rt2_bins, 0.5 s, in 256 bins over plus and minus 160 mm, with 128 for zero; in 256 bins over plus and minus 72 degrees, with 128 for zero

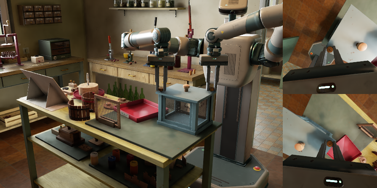R 575 -116 207, 0 0 -100, 44 -90 0, 24. L 418 77 205, 0 0 -100, 64 -77 0, 26. Base. Camera 1661 682 611, -72 -62 -31, -65 76 -1

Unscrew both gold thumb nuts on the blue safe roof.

0 128 128 128 128 128 159 225 128 128 128 128 128 159 225 128 128 128
